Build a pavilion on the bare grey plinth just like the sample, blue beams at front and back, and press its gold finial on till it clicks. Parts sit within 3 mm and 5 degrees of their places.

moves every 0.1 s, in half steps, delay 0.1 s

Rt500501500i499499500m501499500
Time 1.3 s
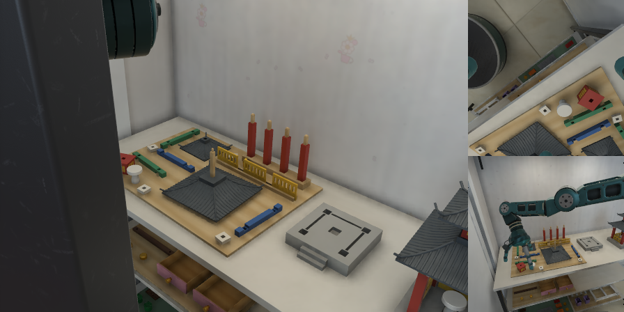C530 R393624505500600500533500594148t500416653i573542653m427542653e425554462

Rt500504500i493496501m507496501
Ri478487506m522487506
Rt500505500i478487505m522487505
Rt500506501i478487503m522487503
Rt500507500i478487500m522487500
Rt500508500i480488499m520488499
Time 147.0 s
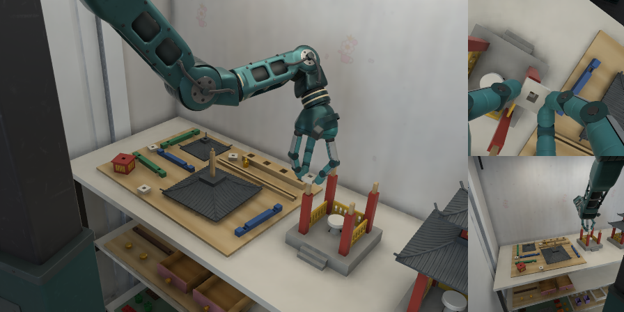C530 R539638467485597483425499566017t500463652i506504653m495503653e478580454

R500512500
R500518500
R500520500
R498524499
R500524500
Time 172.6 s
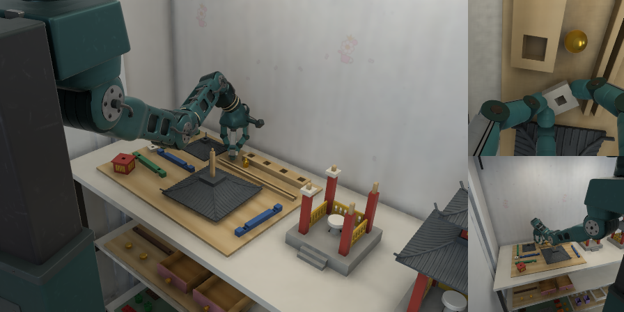C530 R501674563500600501409501459016t500493652i532518652m494503653e461626494

R549432442500512500500
R560442429499514502500
R564450425499514502500
R565458423499514502500
R566462421499516502500
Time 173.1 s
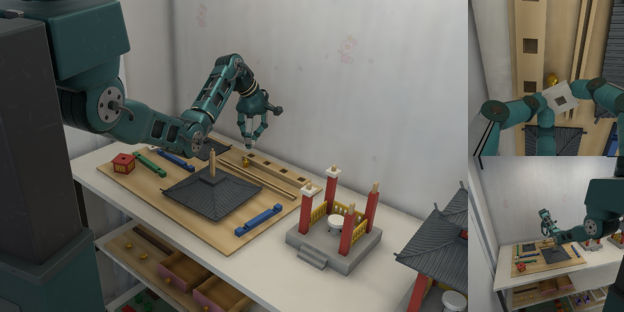C530 R514659548500600501405501468016t500493653i531518652m494503653e468629489

R566464421498516499500
R568466422498514499500
R569466420499514502500
R569466420499516502500
R569468420500516500500
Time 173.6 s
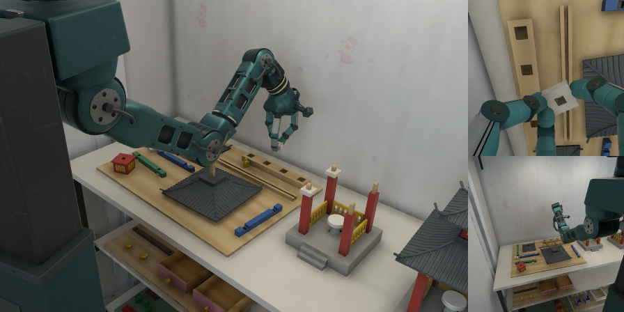C530 R535648525499600501401500483016t500493653i531518652m494503653e482628480

R566466421500516500500
R567466420498514499500
R567466420498514499500
R569466420500516500500
R568466422500516500500
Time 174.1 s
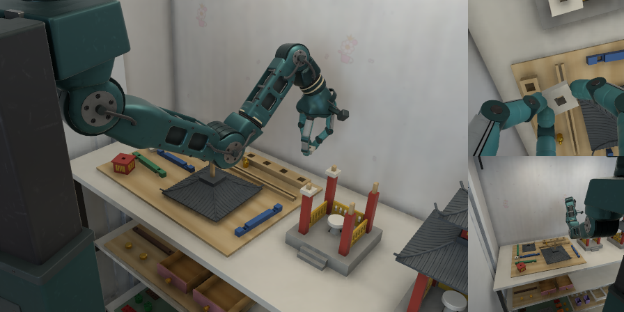C530 R553639503500600501400500497016t500493653i531518652m494503653e495622471

R569466420500514500500
R569468420500514500500
R567472420500516500500
R567478420500516500500
R566494421500516500500
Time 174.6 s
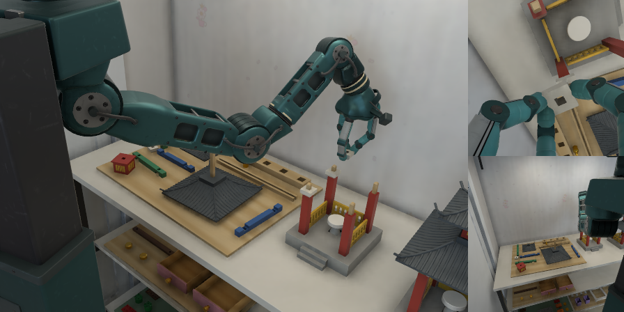C530 R572631481499600502401499512016t500493653i531518652m494503653e507611460

R560510429498514499500
R541530454498508499500
R520538479501504498500
R505530494
hold
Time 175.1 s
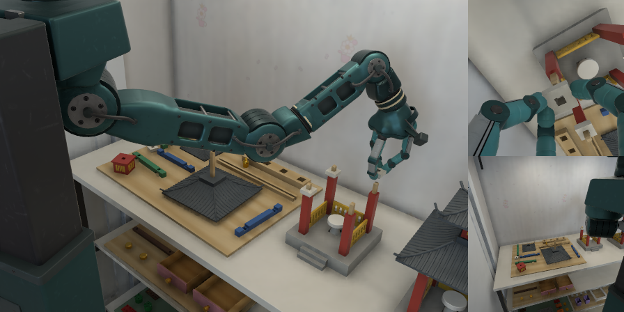C530 R583637468498600502402498520016t500493653i531518652m494503653e511609453

hold
hold
R498502504499500497500
R498506504501498494500
R498508504500498496500
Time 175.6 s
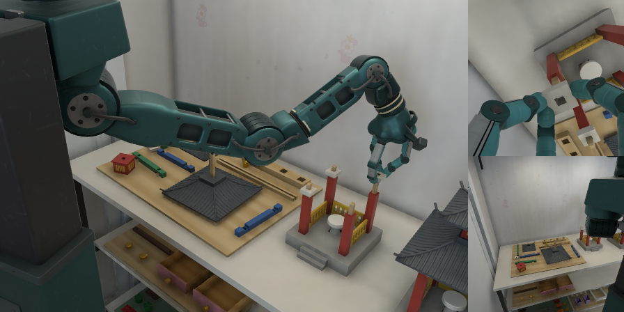C530 R583637468500600502402499520016t500493653i531518652m494503653e510610453

R500508500
R500510500
R500512500
R500516500
R500522500
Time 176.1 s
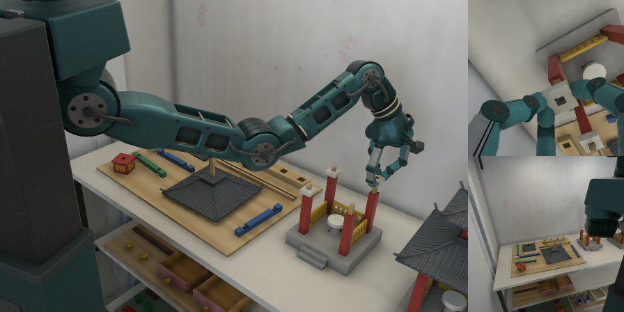C530 R583640469502600502402501520016t500493653i531518652m494503653e509613453

R500524500
R500522500
R500518500
R500512500
hold
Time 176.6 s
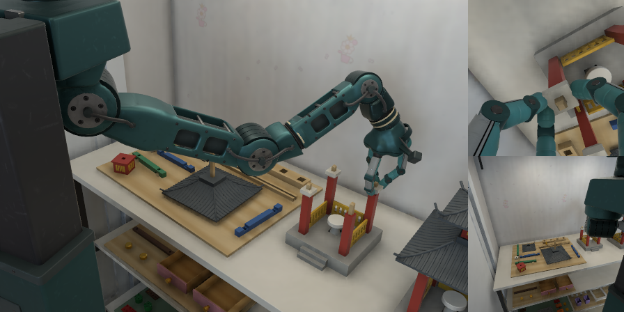C530 R583646469502600502402501520016t500493652i532518652m494503653e508616453

hold
hold
Ri505503500
Ri506503501
Ri506504501
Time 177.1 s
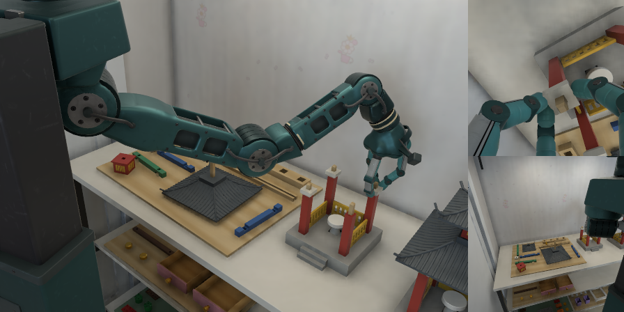C530 R583646469502600502402501520018t500494652i534520652m494503653e508616453

Ri506503500
hold
Ri502501500
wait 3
R503500504
R504500506
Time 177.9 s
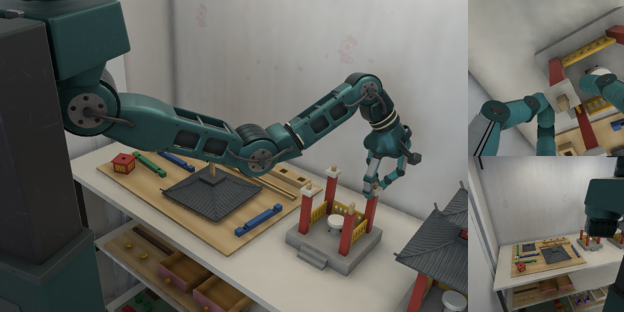C530 R583646469502600502402501520023t500494652i541523653m494503653e508615453

hold
hold
R500500500
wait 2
R500492500e500492500
R500476500e500478500
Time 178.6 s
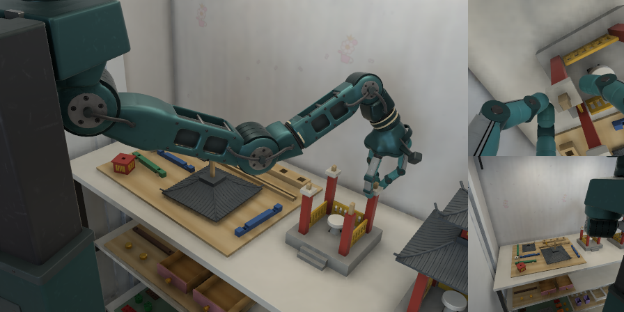C530 R584646470502600502402501520023t500494652i540523653m494503653e508614453

R500460500e500464500
R498448499e502456501
R498454499e500458500
R500460500e500460500
R500464500e500462500
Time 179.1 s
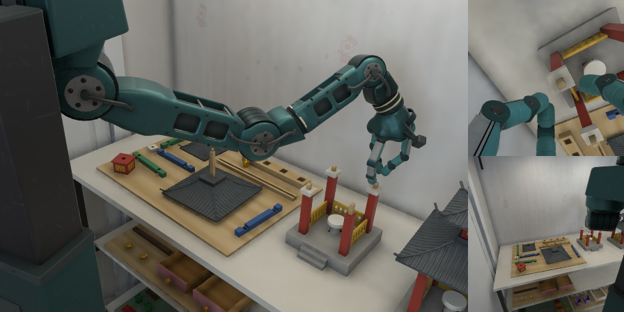C530 R584635469502600502402501520023t500494652i540523653m494503653e508603453

R500462500e500462500
R500460500e500460500
R500462500e500460500
R500472500e496466498
R500488500
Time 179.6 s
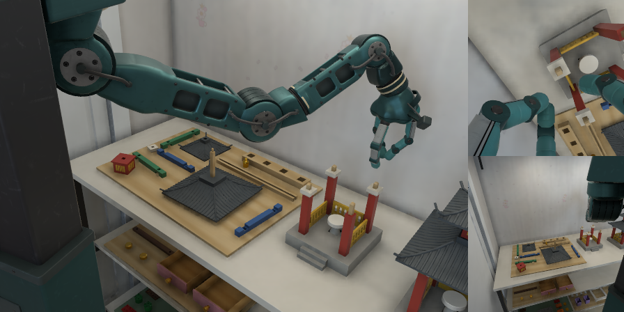C530 R584624469502600502402501520023t500494652i540523653m494503653e508593453

hold
hold
hold
hold
R484488510
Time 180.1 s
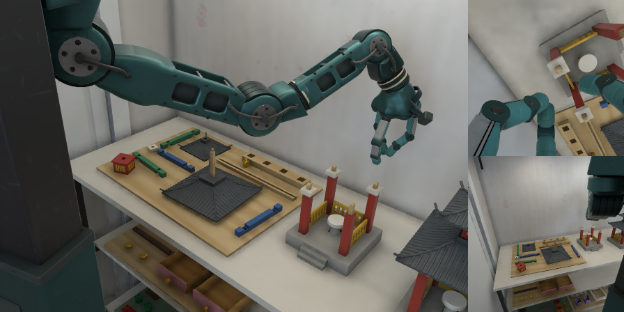C530 R584624469502600502402501520023t500494652i540523653m494503653e508593453

R464482522
R441492542503500499500
R423508555
R414520560503502499500
R412526559503502499500
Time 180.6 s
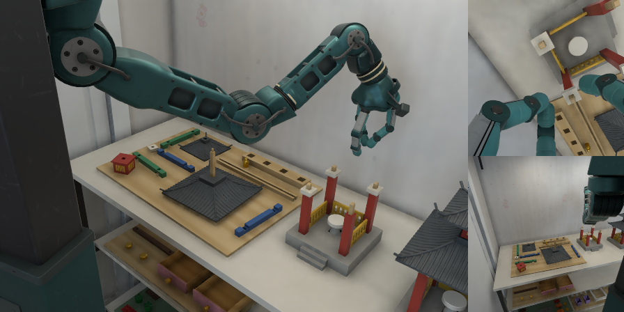C530 R570623479503600503402502520023t500494652i540523653m494503653e499604459

R412528559504500500500
R412526559504500500500
R412526559505500498500
R411528561507500499500
R414528560506502501500
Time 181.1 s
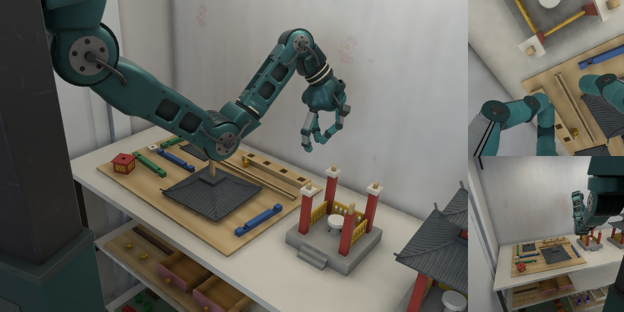C530 R548629493505600507402504520023t500494652i540523653m494503653e486614464

R414526560505502503500
R415526558
R415528558503500504500
R414528560504500504500
R414526560504500504500
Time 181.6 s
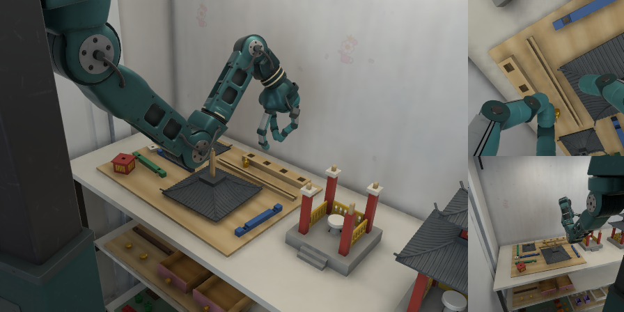C530 R522637511504599512402501522023t500494652i540523653m494503653e468623470

R415526558504500506500
R415526558501500507500
R414526560501500507500
R414526560500500509500
R414528560498500508500
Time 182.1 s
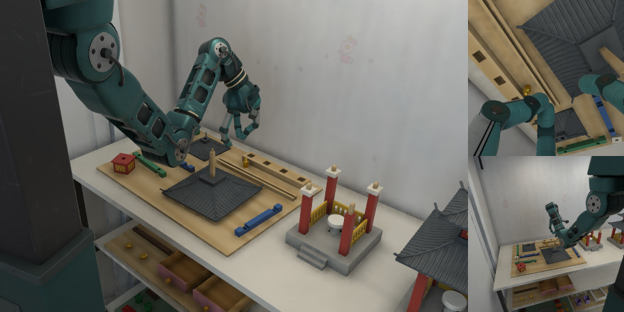C530 R499645527499599514403496522023t500494652i540523653m494503653e457624476

R416526561496500507500
R414526560496500507500
R415526558499500506500
R414526560499500506500
R417530559497500505500
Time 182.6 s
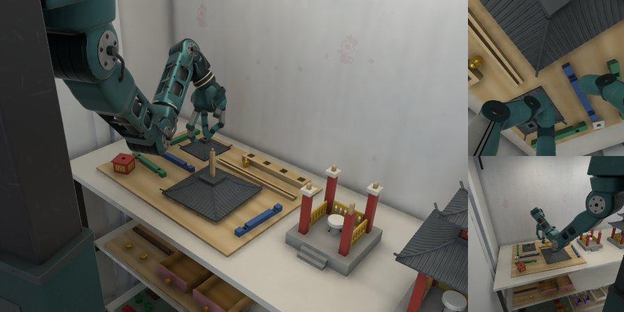C530 R478651542494599511403491522023t500494652i540523653m494503653e449622482

R420538556498500504500
R429546547498502504500
R453550530
R479546514
R496528503
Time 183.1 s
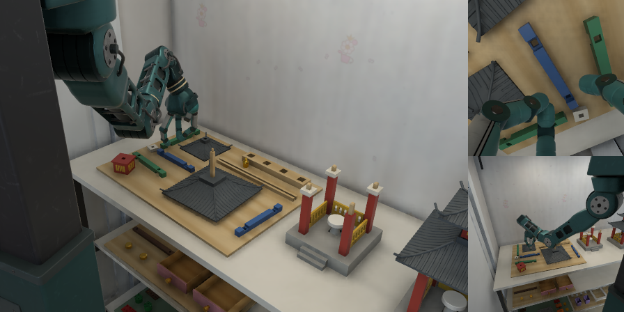C530 R458664555490599509404489524023t500494652i540523653m494503653e440616490

R500508500
hold
R500500500
Rt500498500i494497500m498501500
hold
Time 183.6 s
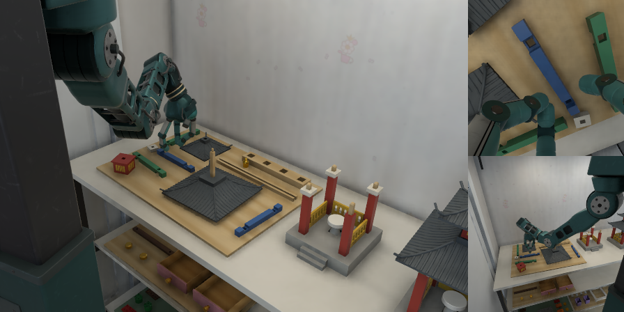C530 R457666556490599509404488524023t500494652i540523653m494503653e440617489

Ri495497500
Ri495497500
Ri495497500
hold
hold
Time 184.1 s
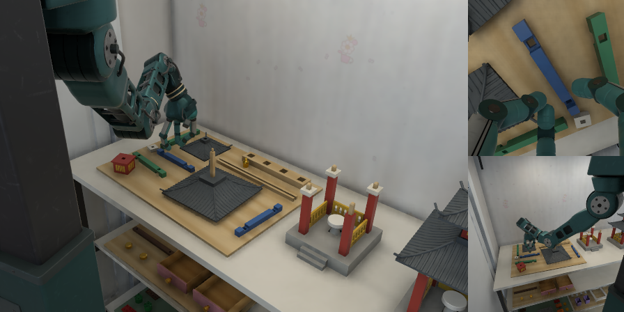C530 R458666556490599509404488524020t500492653i533519653m492505653e440617489

hold
hold
hold
R501518503
R499534506
R499544506
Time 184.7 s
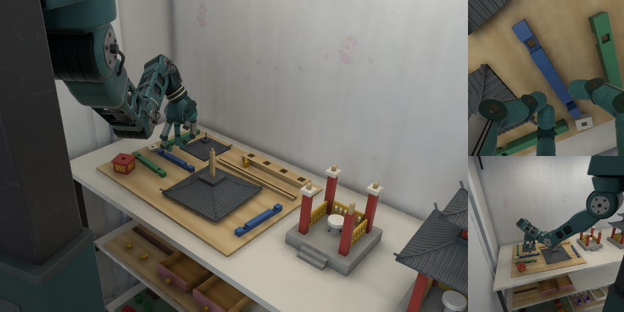C530 R458669556490599509403488523019t500492653i531518653m492505653e440617489

R497544505502498501500
R498540504
R500534500
R499522497
R496510496
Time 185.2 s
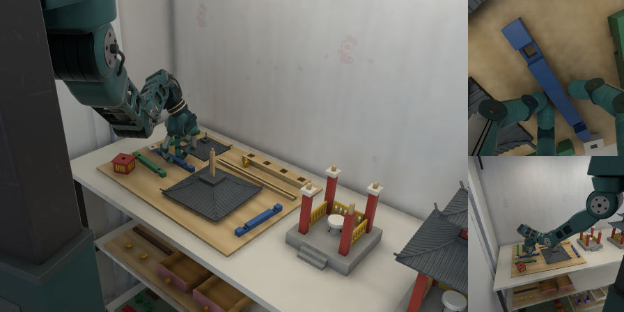C530 R457680557490599510403488523019t500492653i531518653m492505653e440616490

R496502496
hold
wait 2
Rt500504500i496497500m504498499
hold
Ri495497500
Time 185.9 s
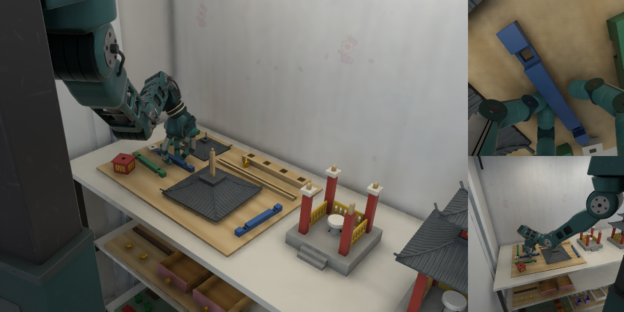C530 R457680556490599510403488523017t500492653i530517653m492504653e440617489

Ri495497500
Ri495497500m504498499
Ri495497500
Ri498499500m504498498
Rt500508496i493496497m510494494
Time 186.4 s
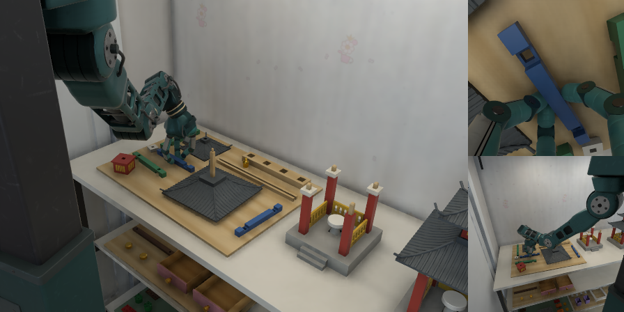C530 R457680556490599510403488523011t500493654i523513653m493504654e440617489

Rt500513493i487492494m516491490
Rt500515491i484490491m519489486
Ri485491492m518489487
Rt500515492i485491493
hold
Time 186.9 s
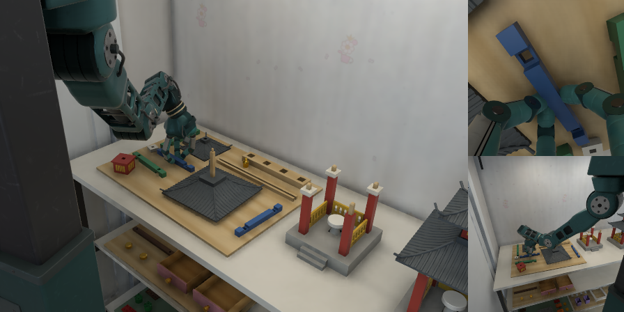C530 R457680556490599510403488523008t500494653i521512652m494503653e440617489

R500496500
R503488499
R513460493
R527436482
R546428467
R564434454
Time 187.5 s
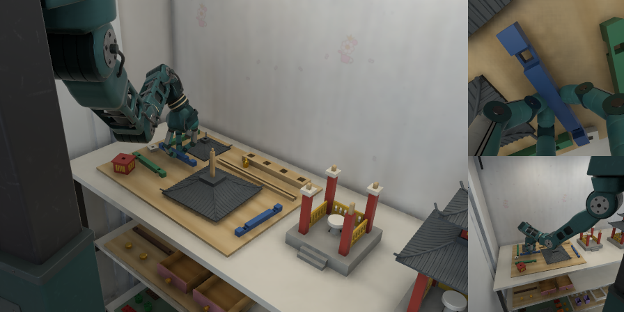C530 R459672555490599510403488523008t500494653i521512652m494503653e441619487

R575444448
R582452443
R585458442501498498500
R586464440
R586468440
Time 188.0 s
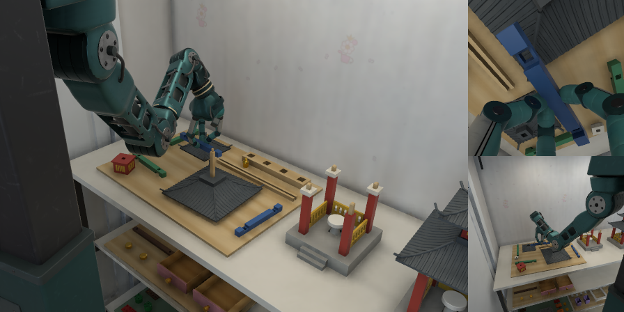C530 R482656539490599511403488522008t500494653i521512652m494503653e452624478

R587468438
R586470440
R586470440499500497500
R586468440
R586468440501498498500
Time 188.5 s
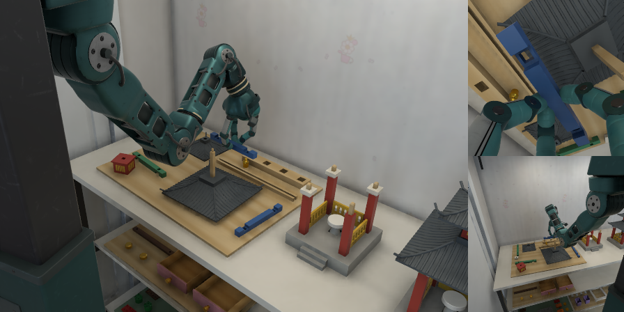C530 R506648522491599511403489522008t500494653i521512652m494503653e465623473

R586468440
R586468440
R586470440
R586470440
R586468440501500498500
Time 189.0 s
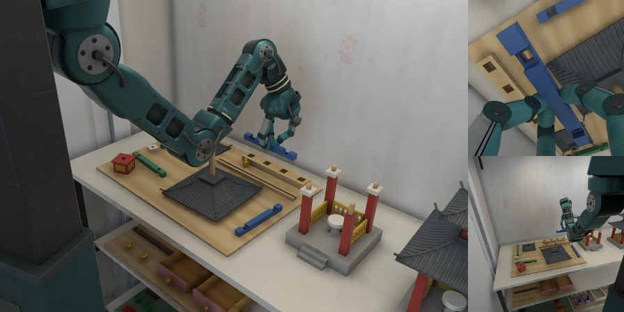C530 R529639506491599511403489521008t500494653i521512652m494503653e479618467

R586468440
R586470440501498498500
R589470439
R589474439
R587480438
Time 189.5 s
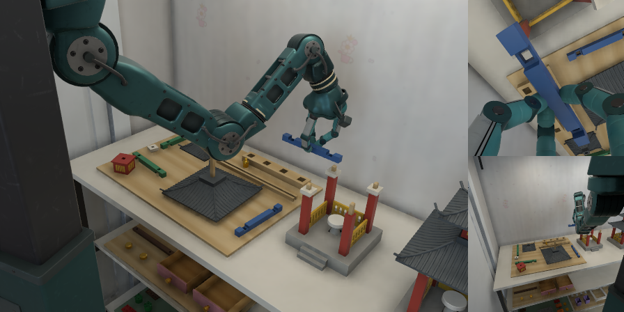C530 R551632491491599512403489519008t500494653i521512652m494503653e492611461

R584496439
R576512446502500496500
R551530465
R524540483
R506530496
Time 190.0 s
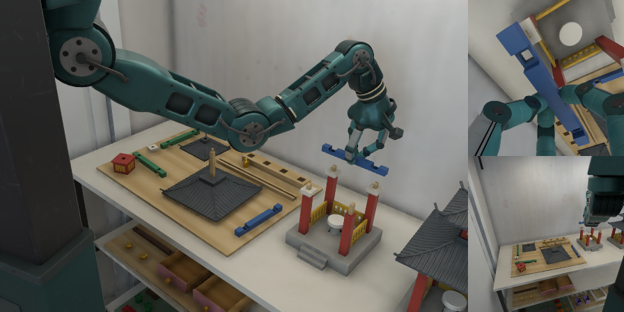C530 R572634476492599513402489519008t500494653i521512652m494503653e503602452

hold
hold
hold
R499504502498498499500
R499508502497498496500
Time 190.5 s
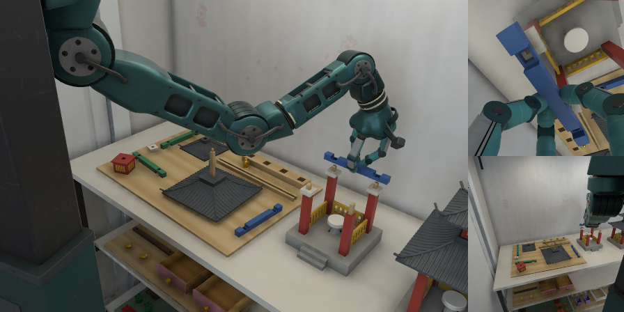C530 R572636476493599512402490519008t500494653i521512652m494503653e502603452

R499510502
R500510500
R500510500
R500510500
R500514500
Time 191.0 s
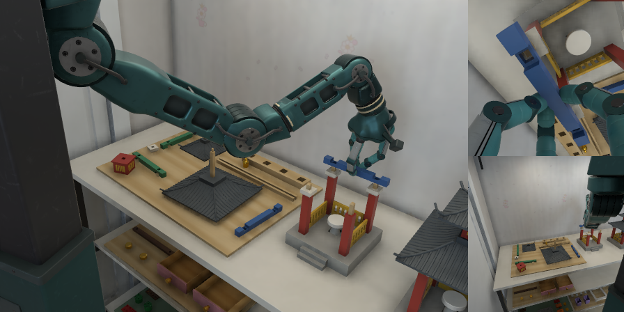C530 R572639476494599511402492519008t500494653i521512652m494503653e501605452

R498516499
R498514499
R500508500
R500504500
R500502500
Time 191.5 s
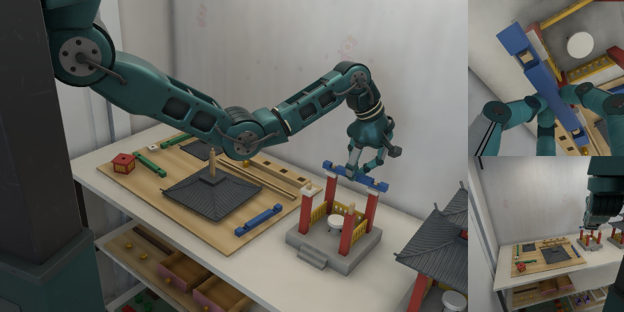C530 R572642476494599511402492519008t500494653i521512652m494503653e500606452

hold
hold
Ri504502499
hold
hold
Ri504502499
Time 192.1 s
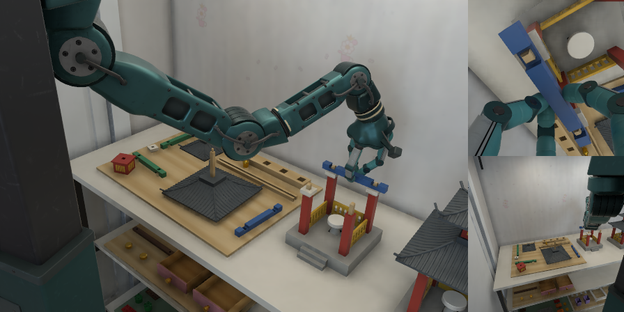C530 R572642476494599511402492519011t500495653i525514651m494503653e500606452

Ri505503500
Ri505503501
Ri503502502
hold
hold
R503500504
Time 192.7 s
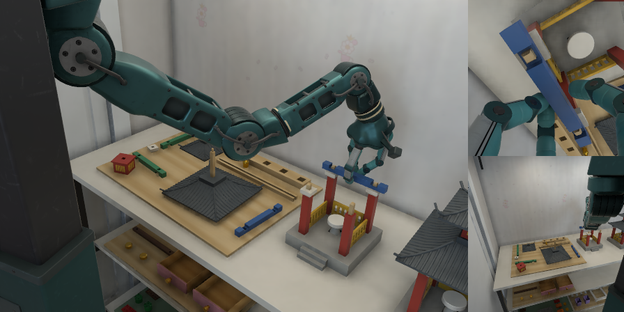C530 R572642476494599511402492519015t500495653i531518652m494503653e500606452

R504498504
R503486504
R498474504
R479462514499494497500
R459458529499488497500
